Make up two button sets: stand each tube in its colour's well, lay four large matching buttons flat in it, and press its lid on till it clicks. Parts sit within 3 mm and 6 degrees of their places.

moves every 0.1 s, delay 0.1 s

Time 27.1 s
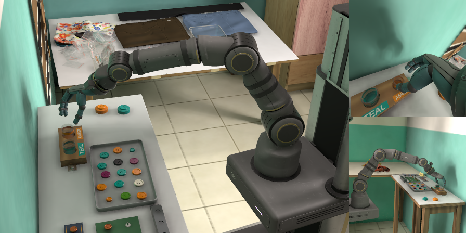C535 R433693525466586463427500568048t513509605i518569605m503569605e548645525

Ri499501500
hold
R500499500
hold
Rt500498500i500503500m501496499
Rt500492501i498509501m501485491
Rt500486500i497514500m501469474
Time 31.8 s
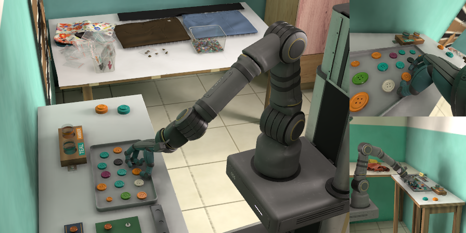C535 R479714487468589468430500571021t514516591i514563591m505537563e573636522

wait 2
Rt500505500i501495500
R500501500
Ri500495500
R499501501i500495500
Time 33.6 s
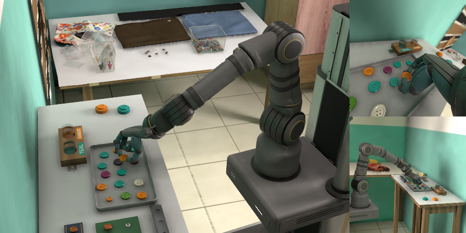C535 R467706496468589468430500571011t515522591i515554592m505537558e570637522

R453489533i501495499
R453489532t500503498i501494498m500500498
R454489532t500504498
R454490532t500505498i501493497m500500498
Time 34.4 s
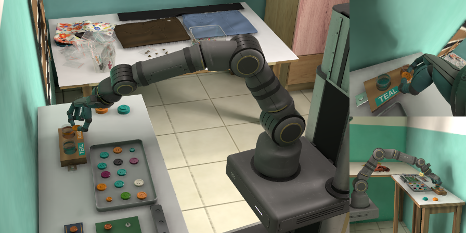C535 R433700519469590469430500571012t515522591i514554592m505538554e546646521

R483501512
R493501505t499504498i501494497
Rt499502498i501496498m500500501
Rt499502499m500500502
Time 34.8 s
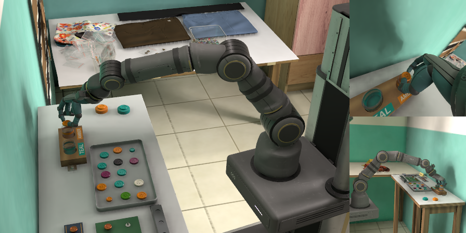C535 R429700522468590469430500571012t515522591i515554592m505538553e542649522

hold
Rm500500502
hold
hold
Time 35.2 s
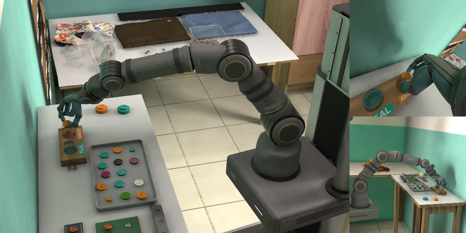C535 R429700522468590469430500571012t515522591i515554592m505538556e542649522

R500500499
hold
hold
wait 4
R500503500499500500500
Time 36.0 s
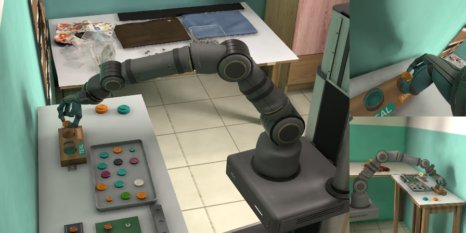C535 R429700522468590469430500571012t515522591i515554592m505538556e542649521

R500506501
R500507501
R500506500
R500504500
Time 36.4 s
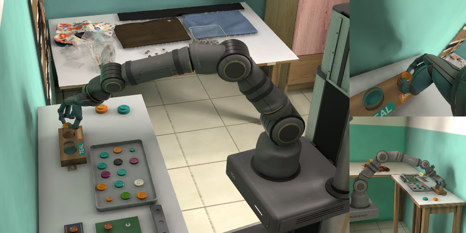C535 R429702522468589468430500571012t515522591i515554592m505538556e542649521

hold
hold
Rt500501499i500498499
R499499500t499500500i500499500
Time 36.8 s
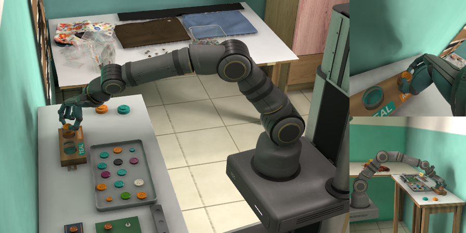C535 R429703522468589468430500571012t515522591i515554592m505538556e542649521

R499498500t500499500i500501500
R500496499t499498500i500502500
R505493492500501500500t500497500i500503500
R511491482500503501500t499494500i499508500m500499503e511493495
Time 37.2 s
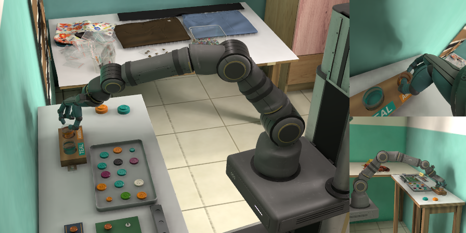C535 R430701521468589468430500571014t514520591i515556592m505538556e542648521

R519493468500504501500t499496500m500499504
R525496459499505501500m500500505
R529499453499506500500m500500504
R530501452499506500500
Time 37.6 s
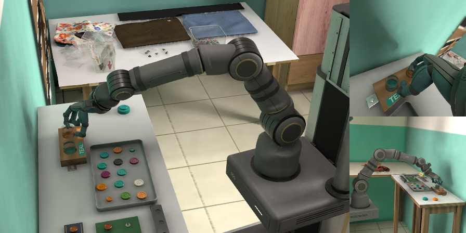C535 R439700505465589470435500576021t514516591i514563592m505537561e550645516

R529504452500506500500
R528508452500506500500
R528511453500506500500
R528513454499506501500
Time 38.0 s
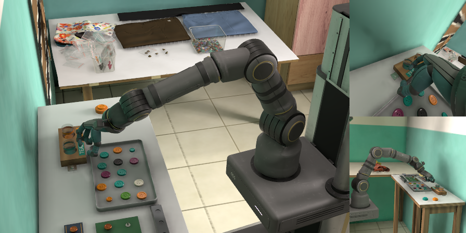C535 R450703487462588473442500581021t513516591i514563592m505537562e555643510

R527514455499506501500
R526514457499506500500
R521511465500505500500
R515507475500503500500
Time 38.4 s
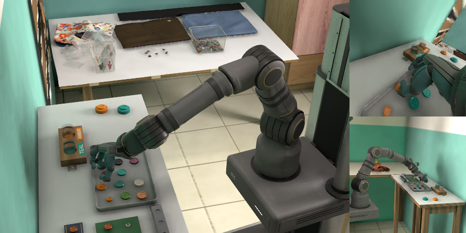C535 R459707472459588475448500585021t513516591i514563592m505537562e558645503

R508504487
hold
hold
hold
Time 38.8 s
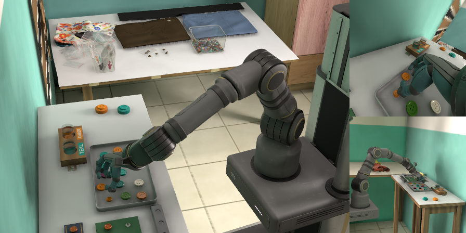C535 R461708470459588475448500585021t513516591i514563592m505537562e558645502

hold
hold
hold
R499499501
hold
hold
hold
R500500501
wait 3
R496506505500501500500
R493512509
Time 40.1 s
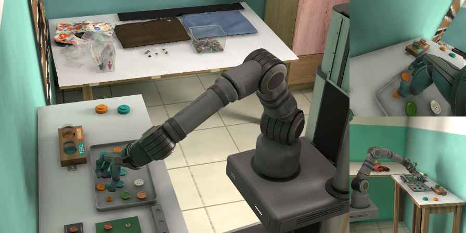C535 R460708470459588475448500585021t513516591i514563592m505537562e558645502

R493516509
R496514505
hold
R499503501
